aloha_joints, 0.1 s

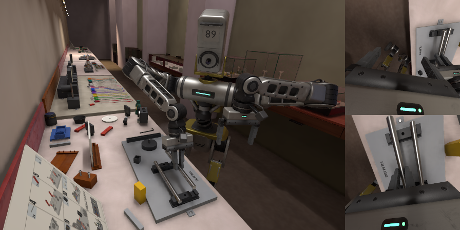R joints 114 12 -120 96 -74 51 27, 455 21 906, 17 19 -97, 76 -65 0, 14. L joints 120 51 -100 113 -68 95 -89, 381 199 1031, 0 0 -100, 50 -87 0, 110. Torso joints 356. Base. Camera 1008 204 1354, -86 -35 -38, -40 91 7
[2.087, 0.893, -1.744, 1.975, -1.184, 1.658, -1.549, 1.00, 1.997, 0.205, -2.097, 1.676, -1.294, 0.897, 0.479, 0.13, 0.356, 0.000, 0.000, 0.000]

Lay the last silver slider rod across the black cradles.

[2.088, 0.894, -1.744, 1.976, -1.184, 1.658, -1.548, 1.00, 1.957, 0.165, -2.114, 1.657, -1.327, 0.866, 0.501, 0.00, 0.356, 0.000, 0.000, 0.000]
